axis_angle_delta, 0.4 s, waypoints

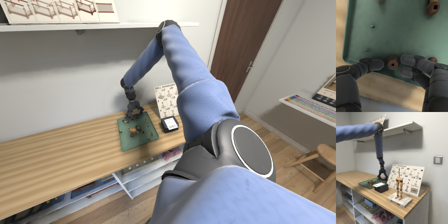R 778 -556 12, 0 -1 -100, 23 97 -1, 35, tips 0 -30 158, 15 28 160, -15 28 160. Base. Head -56 40. Camera 105 -79 724, 42 -63 -65, -83 -56 0

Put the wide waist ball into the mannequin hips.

position: 0.0 0.0 0.0; rotation: 0.27 -0.61 0.75 0.5; gripper: 2.5; thumb: 0.0 0.3 0.0; index: 0.0 -0.1 -0.1; middle: 0.0 -0.2 0.0
base: 0.0 0.0 0.0
head: 0.1 0.0
